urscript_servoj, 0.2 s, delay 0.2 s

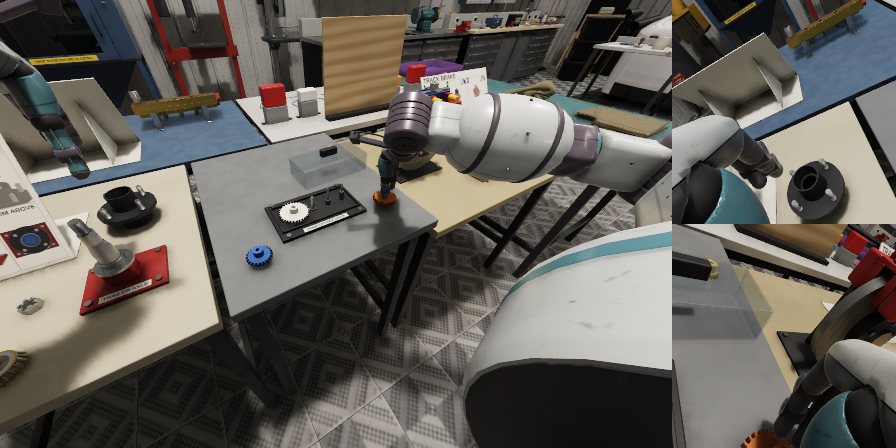R joints -5 81 42 131 48 -96 90, 543 -555 53, 0 0 -100, 51 -86 0, 29, tips 22 34 153, 30 83 154, 6 83 154. L joints 127 27 -68 100 59 -98 65, 798 -5 262, 0 0 -100, -100 0 0, 119, tips 22 14 152, 30 -130 154, 6 -130 154. Torso joints 289. Base. Camera 235 -58 443, 52 -51 -68, -70 -72 0
servoj([-0.0815, 1.4052, 0.7291, 2.2876, 0.8375, -1.6826, 1.5656]) # right
rq_move(193) # right
set_thumb([0.022, 0.034, 0.153]) # right
set_index([0.030, 0.083, 0.154]) # right
set_middle([0.006, 0.083, 0.154]) # right
servoj([2.2124, 0.4750, -1.1891, 1.7527, 1.0359, -1.7172, 1.1293]) # left
rq_move(0) # left
set_thumb([0.022, 0.014, 0.152]) # left
set_index([0.030, -0.130, 0.154]) # left
set_middle([0.006, -0.130, 0.154]) # left
set_torso([0.289])
set_base([0.000, 0.000, 0.0000])

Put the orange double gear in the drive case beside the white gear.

servoj([-0.0908, 1.4026, 0.7118, 2.2877, 0.8194, -1.6654, 1.5779]) # right
rq_move(197) # right
set_thumb([0.022, 0.033, 0.153]) # right
set_index([0.030, 0.082, 0.154]) # right
set_middle([0.005, 0.083, 0.154]) # right
set_base([0.000, 0.000, -0.0002])
